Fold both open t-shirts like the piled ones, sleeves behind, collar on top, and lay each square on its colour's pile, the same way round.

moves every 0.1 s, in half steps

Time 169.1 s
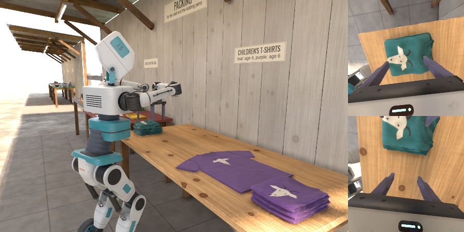C510 R467590714500600500587499550082e500525646 L438595749499600500587501550123e364516748

hold
hold
hold
R498500512500500500460 L503500510498500499460
R495500526502500501460 L506498519498500499460
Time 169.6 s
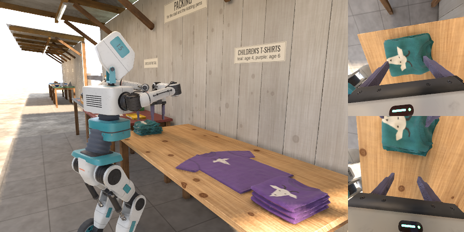C510 R466590716500600501587499550082e499525647 L438595751499600499587501550123e364516748

R491502540501500503460 L506496528498500499460
R490502548501500503500 L508496535496500499500
R491502552504500501479 L510496540496500499460
R490504554506500502500 L510498540496500499460
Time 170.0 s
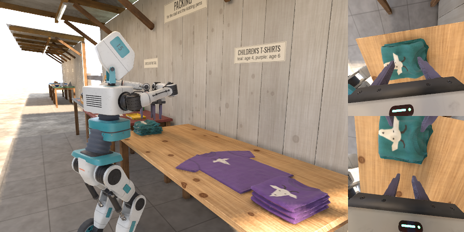C510 R464591726498600502587500550042e493526654 L440594759500600496587502550083e366518748

R491506552 L511498538496500500460
R492508548503500503500 L510500536496500500460
R493510542503500503500 L509500531496500499460
R494512538503500503500 L511500528498500499480
